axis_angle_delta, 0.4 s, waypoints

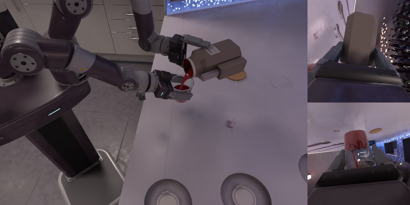R 314 492 136, 32 82 -47, -93 37 1, 77. L 315 575 231, 92 39 -1, 1 1 100, 92. Camera 693 122 683, -55 34 -76, 59 81 -6

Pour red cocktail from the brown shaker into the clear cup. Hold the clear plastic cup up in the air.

right position: 0.0 0.0 0.0; gripper: 7.3
left position: 0.0 0.0 0.1; rotation: 0.31 -0.95 0.00 0.4; gripper: 8.2
